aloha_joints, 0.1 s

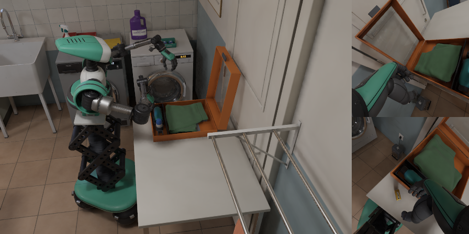R joints 78 18 -87 111 66 -87 85, 319 82 118, -48 2 -88, 87 17 -47, 54, tips 15 12 125, 21 81 125, 4 81 126, -13 82 122, -28 84 109. L joints 68 65 -43 105 84 -78 2, 516 261 303, 0 0 -100, -84 54 -1, 31, tips 15 -24 124, 21 -70 125, 4 -70 125, -12 -70 121, -28 -72 109. Torso joints 286. Base. Camera 370 -1726 1418, 7 78 -62, 99 -10 -1
[1.192, 1.127, -0.747, 1.831, 1.460, -1.354, 0.027, 0.33, 0.015, -0.024, 0.124, 0.021, -0.070, 0.125, 0.004, -0.070, 0.125, -0.012, -0.070, 0.121, -0.028, -0.072, 0.109, 1.365, 0.309, -1.526, 1.939, 1.151, -1.519, 1.480, 0.56, 0.015, 0.012, 0.125, 0.021, 0.081, 0.125, 0.004, 0.081, 0.126, -0.013, 0.082, 0.122, -0.028, 0.084, 0.109, 0.286, 0.000, 0.000, 0.000]

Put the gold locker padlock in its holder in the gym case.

[1.193, 1.127, -0.746, 1.832, 1.461, -1.354, 0.028, 0.32, 0.015, -0.024, 0.124, 0.021, -0.070, 0.125, 0.004, -0.070, 0.125, -0.012, -0.070, 0.121, -0.028, -0.072, 0.109, 1.434, 0.172, -1.604, 1.898, 1.142, -1.638, 1.816, 0.56, 0.014, 0.012, 0.125, 0.021, 0.081, 0.125, 0.004, 0.081, 0.126, -0.013, 0.082, 0.122, -0.028, 0.084, 0.109, 0.285, 0.000, 0.000, 0.000]
